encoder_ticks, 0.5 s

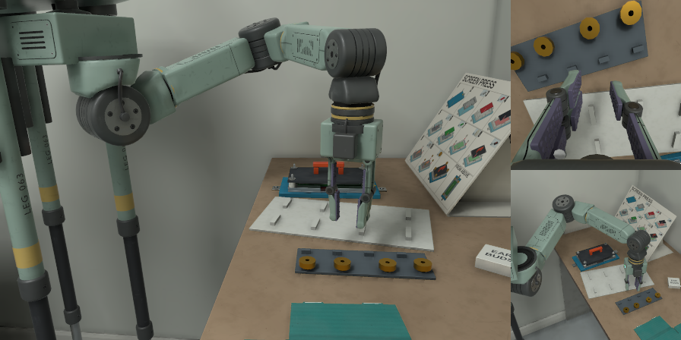R joints -59 108 87 113 72 86 -139, 669 3 76, 0 1 -100, -100 9 1, 33. Torso joints 605. Base. Camera 762 -627 339, -36 89 -29, 93 36 -4
1380,3280,3038,3336,2867,3026,467,33,605,0,0,2048

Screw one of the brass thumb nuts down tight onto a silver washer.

1476,3264,3066,3336,2892,3000,332,33,606,0,0,2048
